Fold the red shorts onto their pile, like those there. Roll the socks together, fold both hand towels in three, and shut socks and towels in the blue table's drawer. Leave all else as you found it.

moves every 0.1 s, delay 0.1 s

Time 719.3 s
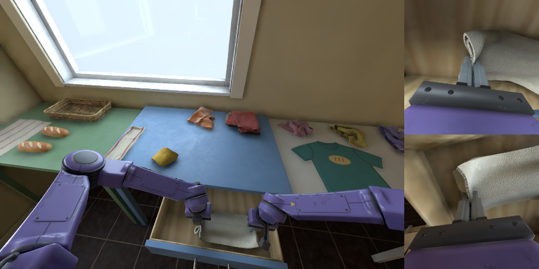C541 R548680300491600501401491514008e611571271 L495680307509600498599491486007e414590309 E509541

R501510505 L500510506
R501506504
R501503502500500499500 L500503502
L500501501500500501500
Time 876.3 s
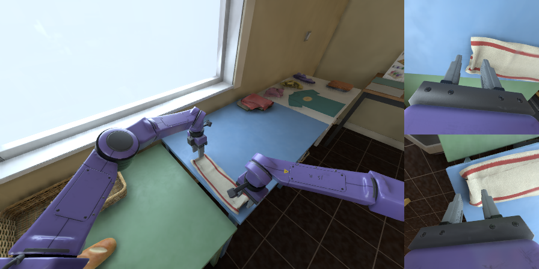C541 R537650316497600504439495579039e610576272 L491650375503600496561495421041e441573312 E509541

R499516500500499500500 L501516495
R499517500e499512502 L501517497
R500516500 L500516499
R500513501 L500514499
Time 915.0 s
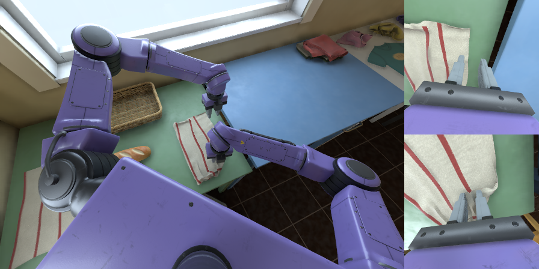C562 R511659300500600500599500514021e588599266 L508647351500600500593500536032e434558332 E526562

hold
hold
hold
R500500500500500500494
hold
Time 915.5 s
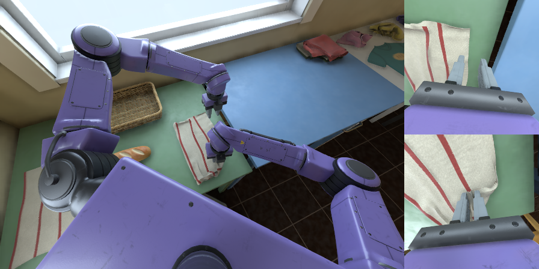C562 R511659300500600500599500514014e588599266 L508647351500600500593500536032e434558332 E526562

R500500500500500500495
hold
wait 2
R500499500
R501497499
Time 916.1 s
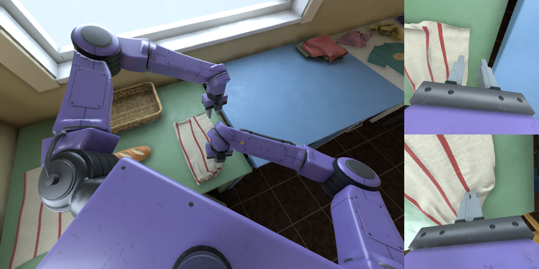C562 R511659300500600500599500514002e588599266 L508647351500600500593500536032e434558332 E526562

R502493498
R505489497500503500500
R506486496500505500500
R507486496500507500500
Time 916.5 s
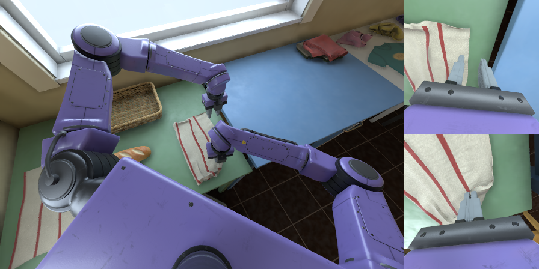C562 R513657299500600500599500511002e589598266 L508647351500600500593500536032e434558332 E526562

R507488496500507500500
R505492497
hold
hold
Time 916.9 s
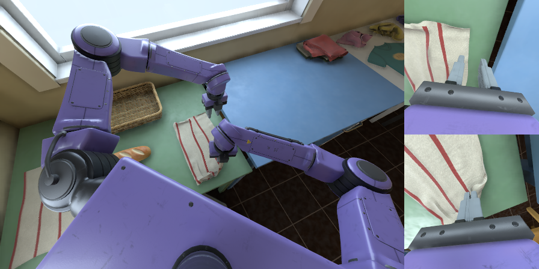C562 R514653298500600500600500505002e591597265 L508647351500600500593500536032e434558332 E526562

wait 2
R502499500500502501500e502505496
R503499499501505501500
R505498498501508502500
R507498497501511502500
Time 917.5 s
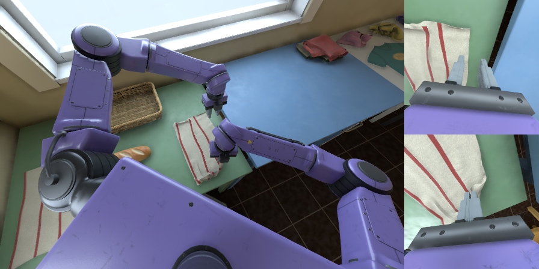C562 R515653298500600500600500502002e592599264 L508647351500600500593500536032e434558332 E526562

R508498497501513503500
R509498496502515503500
R510499496502516504500
R510500496502516504500
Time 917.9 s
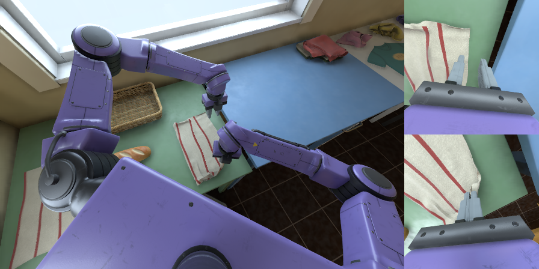C562 R517653297497600502599504488002e596601260 L508648351500600500593500536032e434558332 E526562

R510500497502516504500
R510501497501516505500
R510503497501516505500
R510504497501516505500
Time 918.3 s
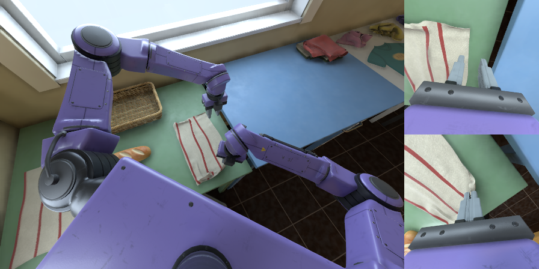C562 R521653296492600505595509471002e600604254 L508648351500600500593500536032e434558332 E526562

R510505497502516505500
R510506496502516505500
R509507497502515506500
R509508497502514506500
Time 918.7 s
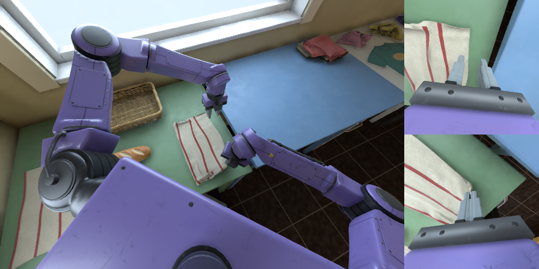C562 R524654295488599509588515455002e603608248 L508647351500600500593500536032e434558332 E526562

R509508497502512506500
R508508497502510506500
R507507497501507505500
R505506498501506504512
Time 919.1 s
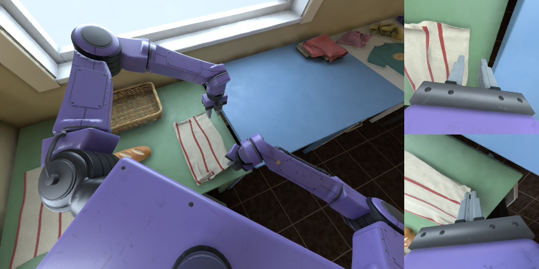C562 R526657294483598512581521445002e605610242 L508647351500600500593500536032e434558332 E526562

R503505498
R501503499500502501507
R502502499499500499500
R503501498498500497500
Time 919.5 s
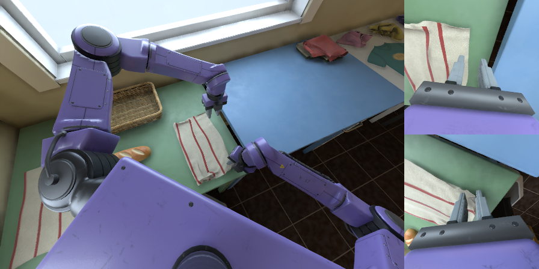C562 R527658294480597514577524441021e607612238 L508647351500600500593500536032e434558332 E526562

R506501496497500495500
R507501495496500493500
R509501493495500492500
R510500493494500492500
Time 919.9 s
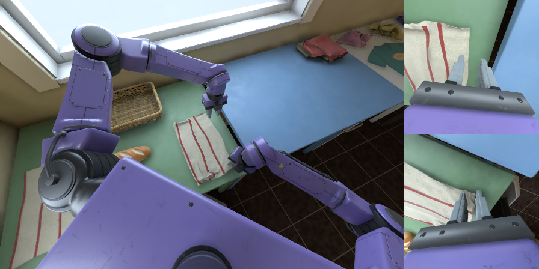C562 R529659293486598510578518441021e607610241 L508647351500600500593500536032e434558332 E526562

R511500492494500492500
R512500492494500493500
R511499492495500493500
R509498493495500494503
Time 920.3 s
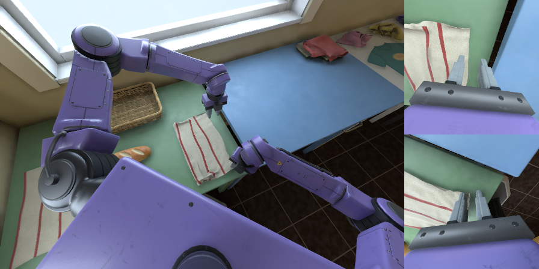C562 R533659290494600504579507440021e607607243 L508648351500600500593500536032e434558332 E526562

R506494495496500495500e499495507
R503489497497500496504
R499483500
R496479503
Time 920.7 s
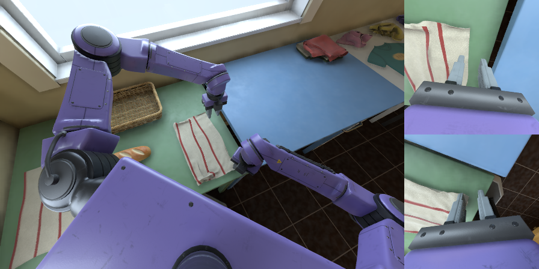C562 R535657289499600500580500439028e607605246 L508647351500600500593500536032e434558332 E526562

R493479505
R492482506
R493488505
hold
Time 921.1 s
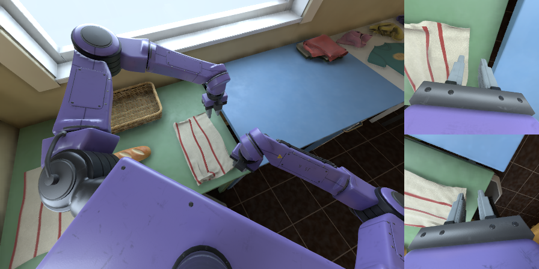C562 R533650290500600500580500439028e605602250 L508647351500600500593500536032e434558332 E526562

hold
hold
hold
R498500500500497500500 L497500499
R496500500500494500500 L494501498
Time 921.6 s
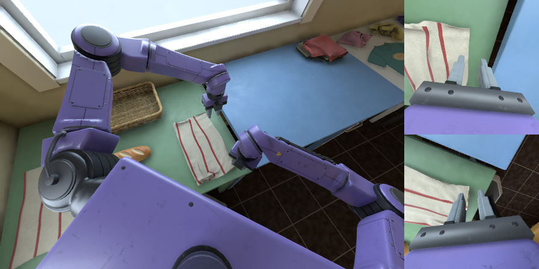C562 R532649291500600500580500439028e605602250 L508647351500600500593500536032e434558332 E526562

R492500500500490500500 L490502497
R489500500500486500500 L487503496
R485500500500483500500 L484504496
R483499500500480500500 L481504495
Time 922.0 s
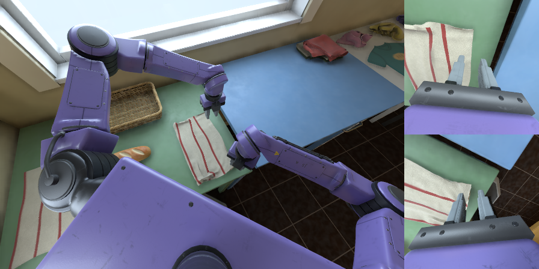C562 R530650291500600500586500449028e603601253 L505648350500600500593500536032e431558332 E526562

R481500499500479500500 L480505495
R480500499500479500500 L479505494
R479500499500479500500 L479505494500501500500
R478500500500478500500 L479505494
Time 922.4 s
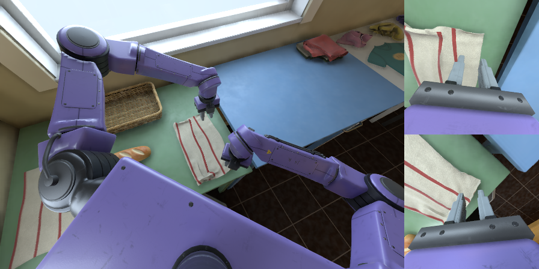C562 R524650290500600500594499467028e601600256 L500649348500600500593500536032e426558331 E526562

R477500500500478500500 L480505494
R476501500500478500500 L479505494
R475502499500479500500 L480504494500500499500
R474504499500479500500 L479504494
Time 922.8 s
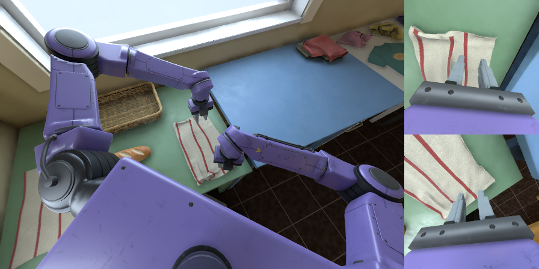C562 R516650290501600500600499493028e594597263 L493651346500600500594499535032e418558328 E526562

R473506499500479500500 L479505494
R472507500501479500500 L480505494500501500497
R472508500500480500500 L481505495500501500497
R474508500500481499500e476502512 L483504495
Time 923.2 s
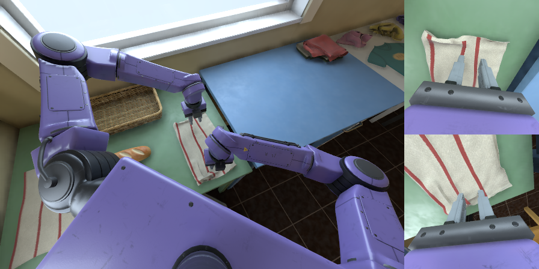C562 R508652290501600500599499517028e587597268 L486653344501600500594499535032e412559326 E526562

R478506500500485499500 L485503496
R483505500500488500500 L488502496
R489503500
hold
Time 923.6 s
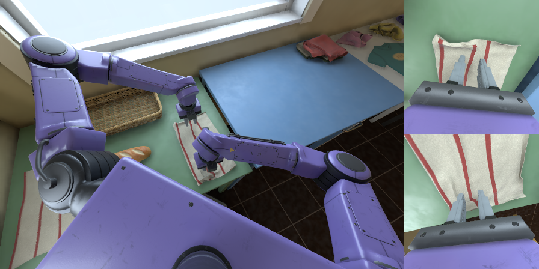C562 R501654290502600500594498533028e581597271 L481654343502600500594498535029e408560324 E526562

hold
L500500500
hold
hold
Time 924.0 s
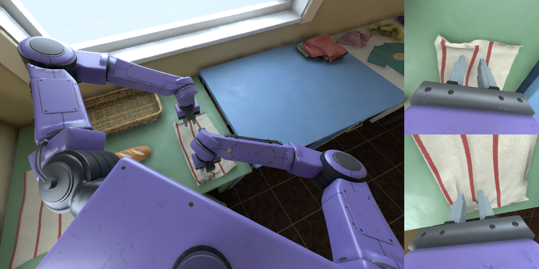C562 R500654290501600500594499534028e581598271 L481654343501600500594499535029e408560324 E526562

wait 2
R502503500501500499500 L502503501
R502506501 L504506501500500499500
R502510501 L504510501
R501511501 L502511501
R501511500 L501511501
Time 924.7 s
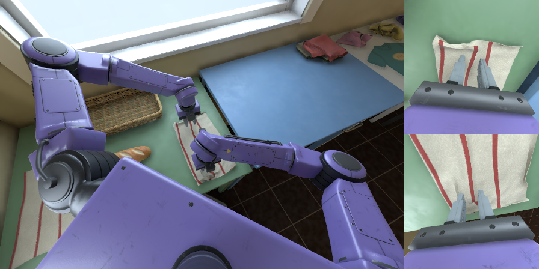C562 R500656291502600501594498535028e581598270 L482656343502600500594498534029e409561325 E526562

R500510500 L500510500
R500508500 L500508499
R500506500 L500506499
hold
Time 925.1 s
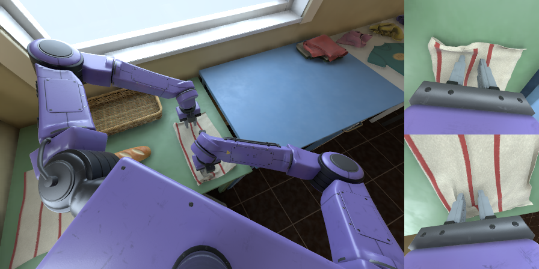C562 R500659291502600501594497534028e580600270 L482659343502600500594498535029e410562325 E526562

R500502499500500500497 L500502500501500500496
R499501499 L499501500
R498501499500500499495 L498501499500500500490
R498501499 L497501499500500499490
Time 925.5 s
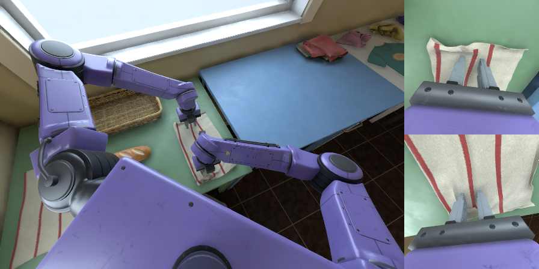C562 R500660291502600501594498534020e580600270 L482660343502600501594498535029e410562326 E526562

R498501499500500499496 L497501499500500499490
R497501499 L497501499
R497501499500500499496 L497501499500500499492
R497501499 L497501499
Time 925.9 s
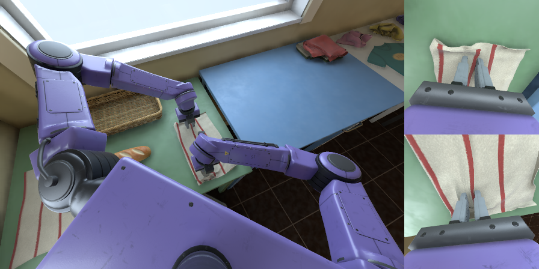C562 R500660290503600501594497534016e579600270 L481660343503600501594497534019e409562325 E526562

R497501499501500498497 L496501499501500499497
R497501499 L496501499501500498500
R497501499501500498497 L496501499501500498497
R497501499501500498500 L496501499501500498500
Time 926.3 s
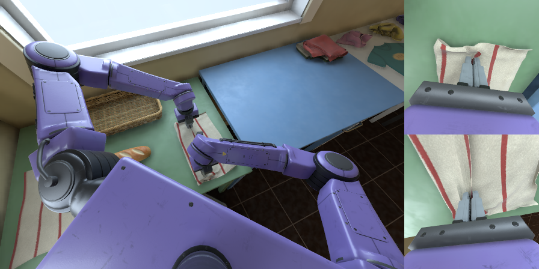C562 R498660290505600502594495534002e578599271 L480660343504600502594495534002e406563324 E526562

R497501499501500498500 L497501499501500498500
R497501499 L497501499
R497501499 L497501499
R497501499500500499500 L497501500
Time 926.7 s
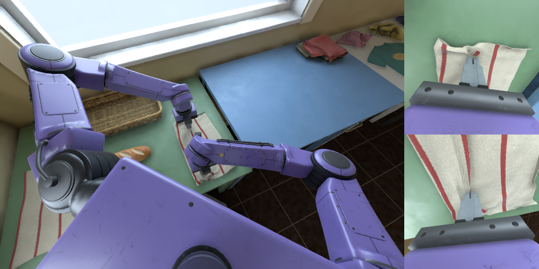C562 R498660290506600503594493534002e576599272 L479659342506600503594493534002e405563323 E526562

L498501500
R499500499499499501500 L499500500499500501500
R500497500499499502500 L499498500499500502500
R499494499498500503500 L498494500499500503500
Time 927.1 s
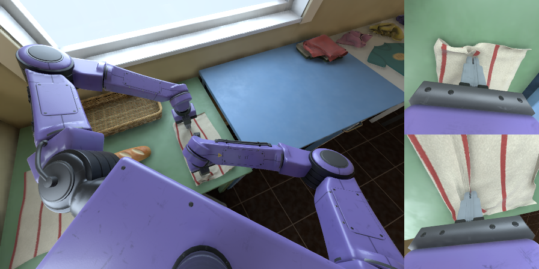C562 R497660289507600503594493535002e576599272 L478659342506600502594493534002e405563323 E526562

R497490499499500503500 L497490499499500503500
R495488498499500503500 L496487498499500503500
R494487498499500503500 L494487497499500503500
R494488497499500503500 L493488497499500503500
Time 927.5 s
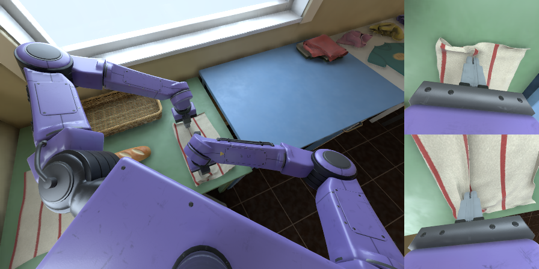C562 R496657289504600501594496535002e576599272 L478657342503600501594496534002e404562322 E526562

R494490498499500503500 L494490498499500503500
R496493498
L498497499
hold
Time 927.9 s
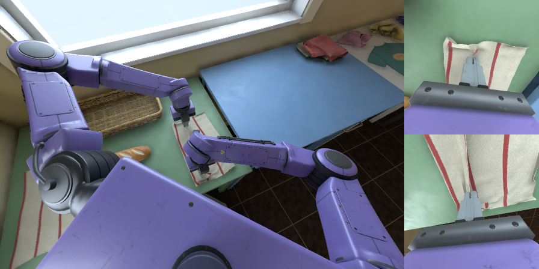C562 R494654288500600500594500535002e577598272 L476654341500600500594500534002e404560321 E526562

hold
hold
R498499500 L499497499
R497497499499500501500 L498495499
R495494498 L495491498
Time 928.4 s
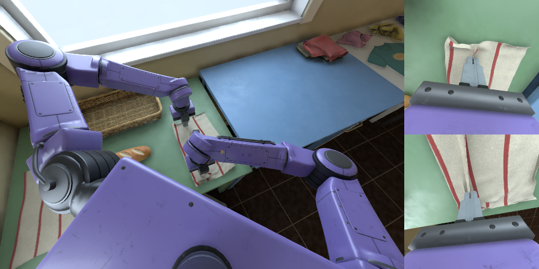C562 R494653288500600500594500535002e576598272 L475653341500600500594500534002e403560321 E526562

R493491497499500502500 L493488497
R490490496499500502500 L490486496
R489490496499500503500 L488486495
R487492495 L486488495
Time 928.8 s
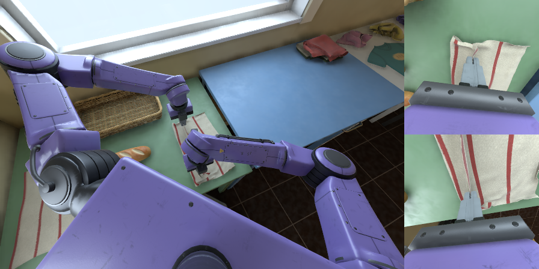C562 R491650287498600499594502535002e575598273 L473649340500600500594500534002e399560318 E526562

R487494495499500503500 L485490494
R485495494 L484491494
R485496494499500503500 L483492493
R485497494 L482494493
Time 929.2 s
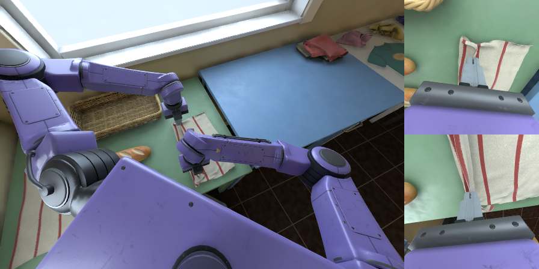C562 R487649285495600498594505535002e572598273 L468646338500600500594500534002e393561313 E526562

R485499494499500503500 L481496493
R485500494 L482498493
R485502494 L481501492500500499500
R485504495500500502500 L482504492
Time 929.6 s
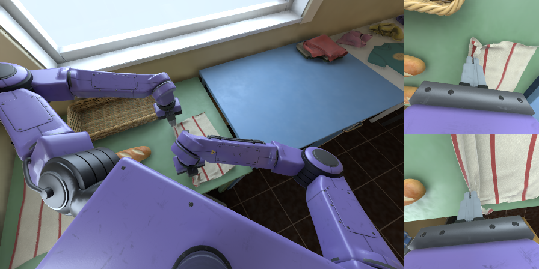C562 R483648284493600497593508535002e570600273 L462645336500600500594500534002e388564309 E526562

R485506494 L482506493
R485507495499500502500 L482508493500500499500
R486507494499500502500 L483509494501499498500
R487507495499500502500 L484510494
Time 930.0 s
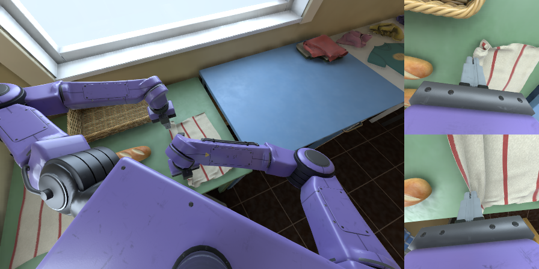C562 R477650282491600496593510535002e565602273 L456647334502600501594498534002e380574299 E526562

R487508495499500502500 L485510494
R487509495499500502500 L486512494
R488510495500500502500 L486514495500500499500
R488510495500500502500 L487516495
